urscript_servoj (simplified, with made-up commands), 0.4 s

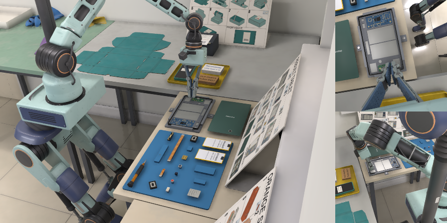R joints -74 51 -50 96 29 59 103, 436 270 823, 1 -25 -97, -100 -7 0, 4. Torso joints 282. Base. Camera 889 -959 1642, -35 75 -57, 93 37 -8
servoj([-1.2960, 0.8819, -0.8726, 1.6686, 0.4975, 1.0218, 1.7936])
rq_move(248)
set_torso([0.282])
set_base([0.000, 0.000, 0.0000])

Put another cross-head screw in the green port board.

servoj([-1.1643, 0.7554, -0.7893, 1.8282, 0.6702, 0.8619, 1.6474])
rq_move(245)
